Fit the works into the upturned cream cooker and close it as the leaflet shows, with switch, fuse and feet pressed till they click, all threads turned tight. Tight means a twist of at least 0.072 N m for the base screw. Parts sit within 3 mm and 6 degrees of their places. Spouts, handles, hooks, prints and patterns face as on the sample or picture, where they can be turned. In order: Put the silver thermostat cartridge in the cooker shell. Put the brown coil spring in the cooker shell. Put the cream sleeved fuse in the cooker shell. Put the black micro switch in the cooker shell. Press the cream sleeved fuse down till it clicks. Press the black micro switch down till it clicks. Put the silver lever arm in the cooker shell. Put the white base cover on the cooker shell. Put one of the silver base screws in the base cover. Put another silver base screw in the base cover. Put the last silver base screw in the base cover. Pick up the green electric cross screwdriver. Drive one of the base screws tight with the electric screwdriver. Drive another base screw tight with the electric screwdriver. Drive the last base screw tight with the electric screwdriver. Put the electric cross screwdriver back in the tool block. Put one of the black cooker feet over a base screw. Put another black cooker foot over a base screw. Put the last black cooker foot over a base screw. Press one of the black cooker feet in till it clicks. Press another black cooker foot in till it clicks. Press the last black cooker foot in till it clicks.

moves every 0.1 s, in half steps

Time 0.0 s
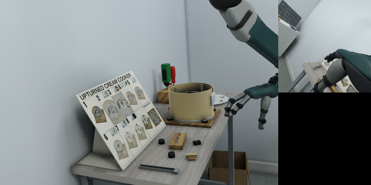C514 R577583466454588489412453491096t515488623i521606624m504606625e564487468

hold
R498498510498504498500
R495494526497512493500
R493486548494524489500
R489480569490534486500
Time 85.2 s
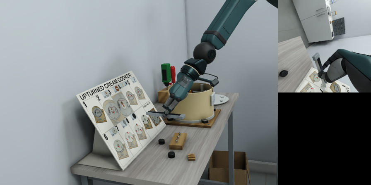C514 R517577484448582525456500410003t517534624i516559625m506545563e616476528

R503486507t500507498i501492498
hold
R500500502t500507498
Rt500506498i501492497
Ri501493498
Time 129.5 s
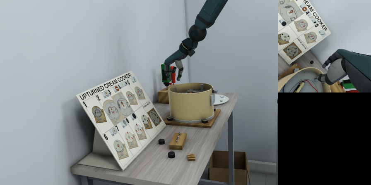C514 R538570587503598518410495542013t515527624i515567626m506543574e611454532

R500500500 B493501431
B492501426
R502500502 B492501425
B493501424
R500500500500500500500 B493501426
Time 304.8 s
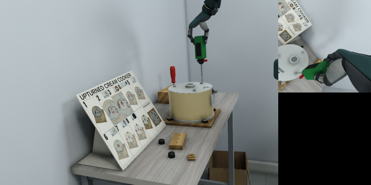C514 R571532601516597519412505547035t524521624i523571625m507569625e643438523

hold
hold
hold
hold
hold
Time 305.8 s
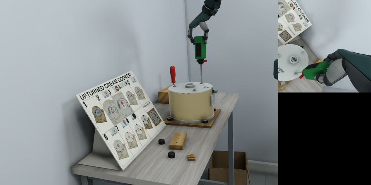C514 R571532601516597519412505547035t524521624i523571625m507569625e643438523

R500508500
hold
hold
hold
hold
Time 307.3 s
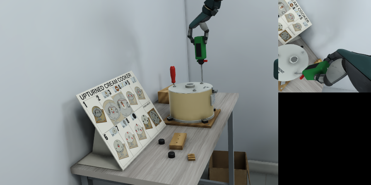C514 R571533601516597520412505547035t523521624i523571625m507569625e643438523

R500508502
hold
R500508500
hold
hold
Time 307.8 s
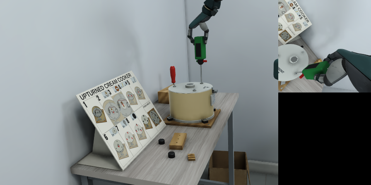C514 R571533601516597519412505547035t523521624i523571625m507569625e643438523

hold
hold
Rt501544481m499482493
R502510500
hold
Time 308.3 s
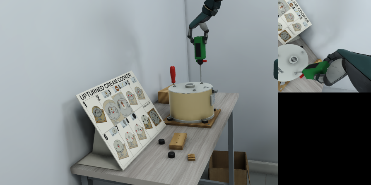C514 R571533601516597520412505547035t524521624i523571625m507569625e643438523

hold
hold
hold
hold
hold
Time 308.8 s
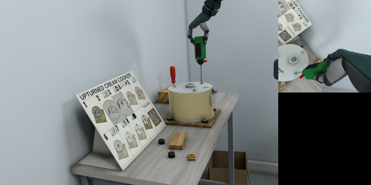C514 R571533601516597520412505547035t524521624i523571625m507569625e643438523

hold
hold
hold
R500512500
hold
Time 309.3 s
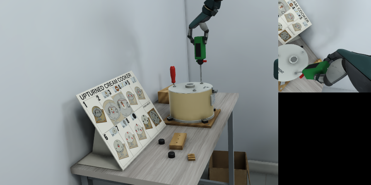C514 R571533601516597520412505547035t524521624i523571625m507569625e643438523

hold
hold
hold
hold
hold
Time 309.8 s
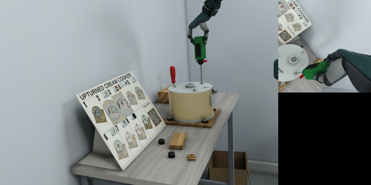C514 R571533601516597520412505547035t524521624i523571625m507569625e643438523

hold
hold
hold
hold
hold
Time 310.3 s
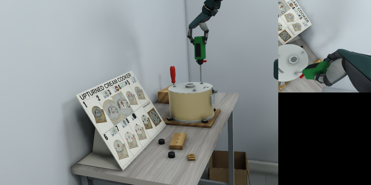C514 R571533601516597520412505547035t524521624i523571625m507569625e643438523

hold
hold
hold
hold
hold
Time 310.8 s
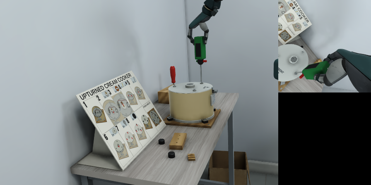C514 R571533601516597520412505547035t524521624i523571625m507569625e643438523

hold
hold
hold
hold
R502506500
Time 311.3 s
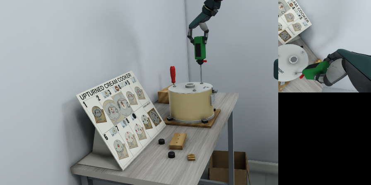C514 R571533601516597520412505547035t524521624i523571625m507569625e643438523

R502500500
R502494500
R502486500
R500482500
R500484500
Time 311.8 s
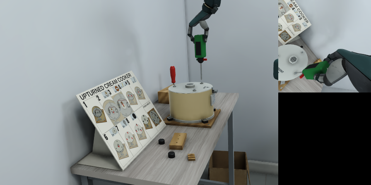C514 R572530601516597520412505547035t525521624i523572625m507569625e644438522

R500490500
hold
hold
R498504500
R498510502500498498500
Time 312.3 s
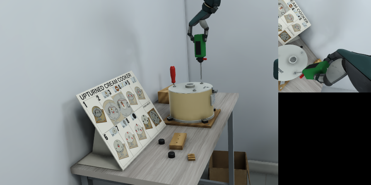C514 R572530601516597520412505547035t525521624i523572625m507569625e644438522

R498512502
R500510500
R500508498
R500506498
R500504498
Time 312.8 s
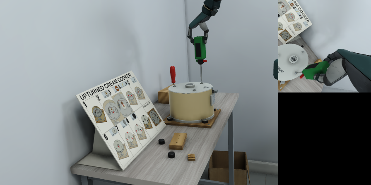C514 R571533602516597520411505546035t525521624i523572625m507569625e643438523

hold
R500504500
hold
hold
hold
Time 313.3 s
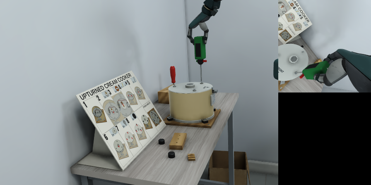C514 R571533602516597520411505546035t525521624i523572625m507569625e643438524

hold
hold
hold
hold
R500506500
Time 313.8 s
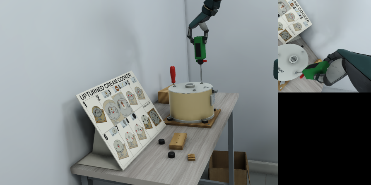C514 R571533602516597520411505546035t525521624i523572625m507569625e643438524

hold
hold
hold
hold
hold
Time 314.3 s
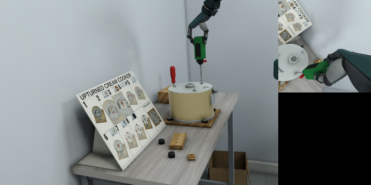C514 R571533602516597520411505546035t525521624i523572625m507569625e643438524

R502508498
hold
hold
R500508500
hold
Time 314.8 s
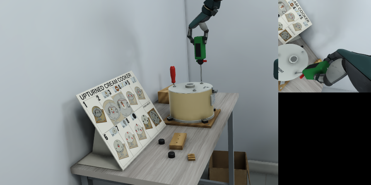C514 R571533602516597520411505546035t525521624i523572625m507569625e643438524

hold
hold
hold
hold
R500510498500500500500
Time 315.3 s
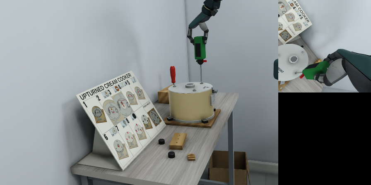C514 R571533602516597520411505546035t525521624i523572625m507569625e643438524

hold
R502510500
hold
hold
hold
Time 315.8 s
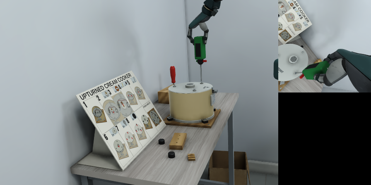C514 R571533602516597520411505546035t525521624i523572625m507569625e643438524

R500512498
hold
hold
hold
hold
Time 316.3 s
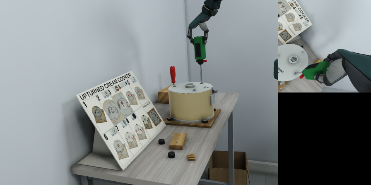C514 R571533601516597520411505546035t524521624i523572625m507569625e643438524

hold
R502514500
hold
hold
hold
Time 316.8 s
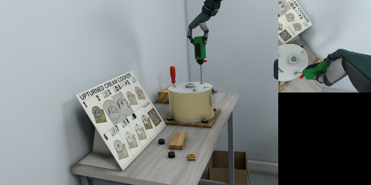C514 R571533601516597520411505546035t524521624i523571625m507569625e643438524

hold
hold
hold
hold
hold
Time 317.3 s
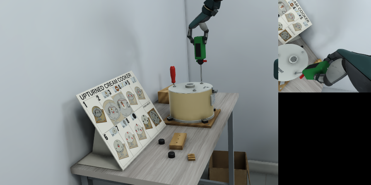C514 R571533601516597520411505546035t524521624i523571625m507569625e643438524

hold
hold
hold
hold
hold
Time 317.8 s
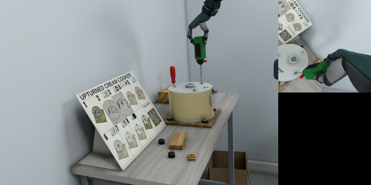C514 R571533601516597520411505546035t524521624i523572625m507569625e643438524

hold
hold
hold
hold
hold
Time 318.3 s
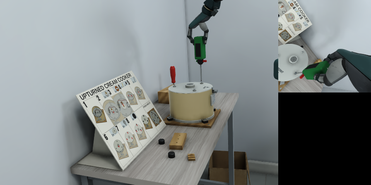C514 R571533602516597520411505546035t524521624i523571625m507569625e643438524

R502506500t499544481m499483494
R502500500
R500494500
R500488498
R500484498
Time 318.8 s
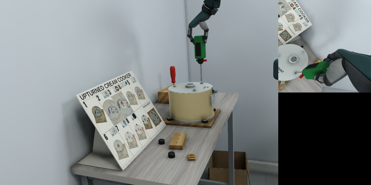C514 R571531601516597520411505546035t524521624i523572625m508570625e643438523

R500484500
hold
R500494500
hold
hold
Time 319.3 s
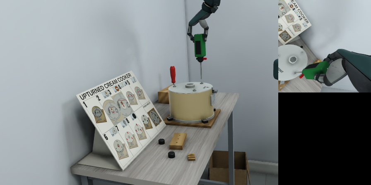C514 R571530601516597520411505546035t524521624i523572625m508570625e644438522

R500504500502498500500
R500508500504496499500
R500510500
R500510500
R500510498500500500500
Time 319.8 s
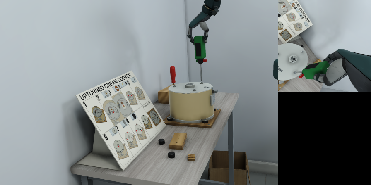C514 R571532602516596522411505545035t524521624i523572625m508570625e643438523

R500510498
hold
hold
hold
hold
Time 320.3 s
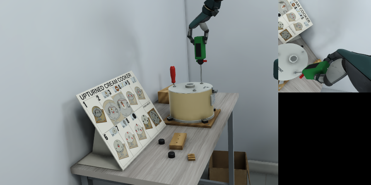C514 R571533601516596522411504544035t524521624i523572625m508570625e643438523

hold
hold
hold
hold
R500506500
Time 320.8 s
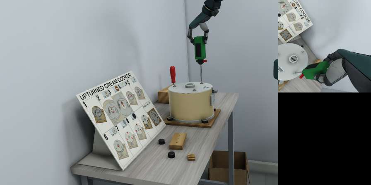C514 R571533601516596522411504544035t523521624i523572625m508570625e643438523

Rm498482492
hold
hold
hold
R502506500
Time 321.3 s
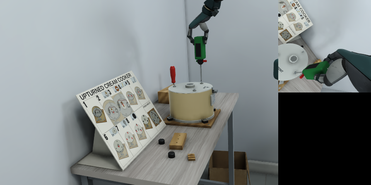C514 R571533601516596522411504544035t523521624i523572625m507569625e643438523

hold
hold
R500508500
hold
hold
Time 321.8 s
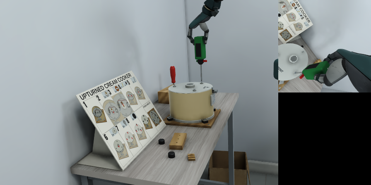C514 R571533601516596522411504544035t523521624i523572625m506569625e643438523

hold
hold
hold
hold
R502510500
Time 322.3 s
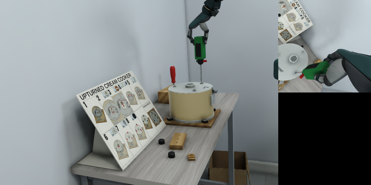C514 R571533601516596522411504544035t523521624i523572625m506569625e643438523

hold
hold
hold
R500510500
hold
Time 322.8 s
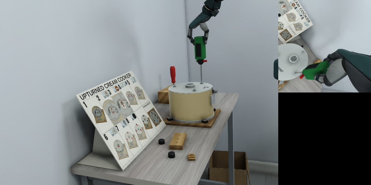C514 R571533601516596522411504544035t523521624i523572625m506569625e643438523

hold
hold
R500512500
hold
R502512500
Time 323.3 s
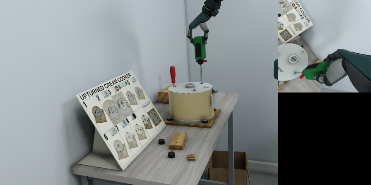C514 R571533601516596522411504544035t523521624i523572625m506569625e643438523

hold
Rt501544481
hold
hold
hold
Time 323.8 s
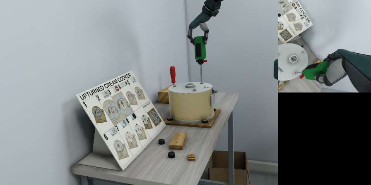C514 R571533601516596522411504544035t523521624i523572625m506569625e643438523

hold
hold
hold
hold
hold
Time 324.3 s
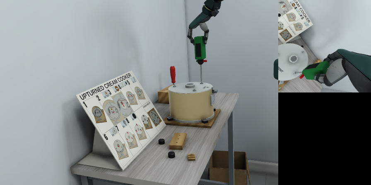C514 R571533601516596522411504544035t523521624i523572625m506569625e643438523

hold
hold
hold
hold
hold
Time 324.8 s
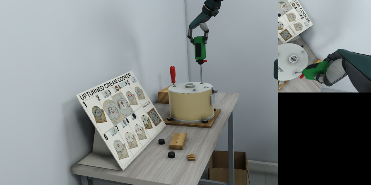C514 R571533601516596522411504544035t523521624i523572625m506569625e643438523

hold
hold
hold
hold
R500506500
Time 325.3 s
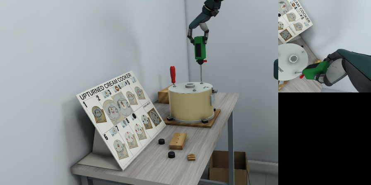C514 R571533601516596522411504544035t523521624i523572625m506569625e643438523

R500500500
R502494502
R502486502
R500482500
R500484498
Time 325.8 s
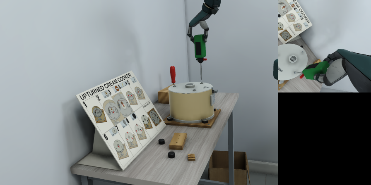C514 R571531602516596522411505545035t524521624i523572625m506569625e644438522

R500490500
hold
hold
hold
R500502500498502500500
R500508500498504502500
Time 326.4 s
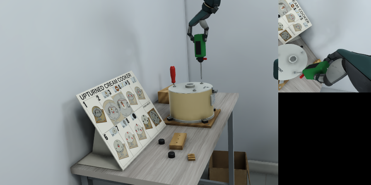C514 R571530602516596521411505545035t524521624i523572625m506569625e644438522

R500510500
R500510500
R500510498
R500510498
hold
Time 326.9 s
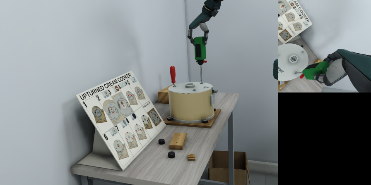C514 R571533602516597521411505546035t524521624i523572625m506569625e643438523

R500500500
hold
hold
R500502500
R500506500
hold
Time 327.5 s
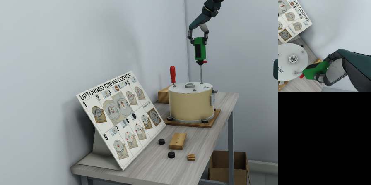C514 R571534602516596521411504546035t524521624i523572625m506569625e643438524

hold
hold
hold
hold
hold
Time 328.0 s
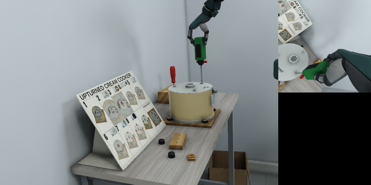C514 R571534602516596521411505546035t524521624i523572625m506569625e643438524

hold
R498506500
hold
hold
hold
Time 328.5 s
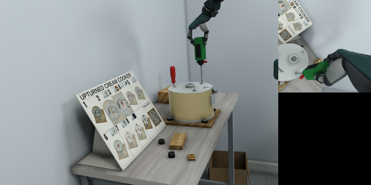C514 R571534602516597521411505546035t524521624i523572625m506569625e643438524

hold
hold
hold
hold
R500504498
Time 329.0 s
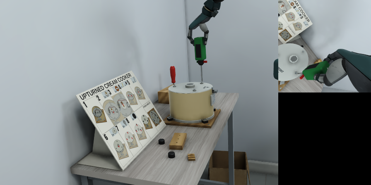C514 R571534602516597521411505546035t524521624i523572625m506569625e643438524

R500500498
R500492500
R500486500
R500482500
R500482498
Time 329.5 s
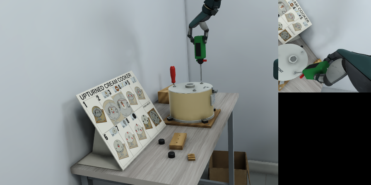C514 R571531602516597521411505546035t524521624i523572625m506569625e644438523

R498484500t499544480i497475492m500483493
R498490500
hold
Ri500476493
hold
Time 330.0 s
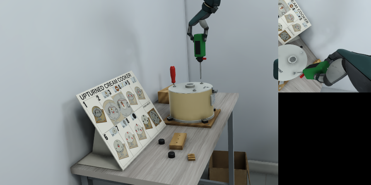C514 R571530602516597521411505546034t525522624i520572625m507569625e644438522

hold
R503504494498500500500
R504508489
R501510492
R501510496t498543481i499475492
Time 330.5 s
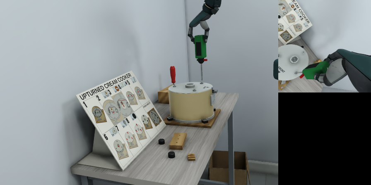C514 R572531600516597520411505546034t525522624i522572625m508570625e644438522

R500510500
R500508500
hold
R500506498
hold
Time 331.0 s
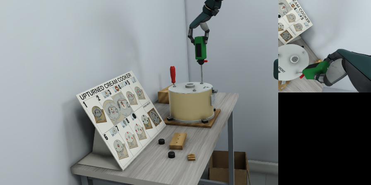C514 R572533600516597520411505546035t524522624i522572625m508570625e644438522

hold
hold
hold
hold
hold
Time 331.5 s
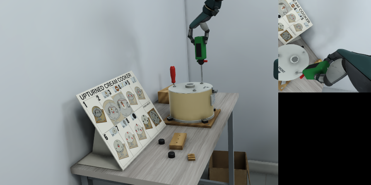C514 R572533600516597520411505546035t524522624i522572625m508570625e644438522

hold
hold
hold
hold
hold
